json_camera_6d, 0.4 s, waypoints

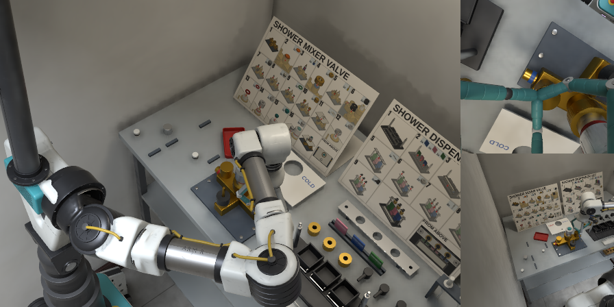R 89 148 1609, -4 61 79, -62 -64 46, 0, tips 0 -6 168, 5 3 169, -6 3 168. Camera 1417, 4 -61 -79
{"arm": {"position": [0.089, 0.148, 1.609], "rotation": [-0.781, 0.473, -0.409, -0.623, -0.636, 0.455], "gripper": 0.000, "thumb": [0.000, -0.006, 0.168], "index": [0.005, 0.003, 0.169], "middle": [-0.006, 0.003, 0.168]}}

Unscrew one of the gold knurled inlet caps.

{"arm": {"position": [0.088, 0.152, 1.614], "rotation": [-0.780, 0.473, -0.409, -0.624, -0.635, 0.455], "gripper": 0.027, "thumb": [0.000, 0.016, 0.151], "index": [-0.019, -0.011, 0.148], "middle": [0.019, -0.011, 0.148]}}
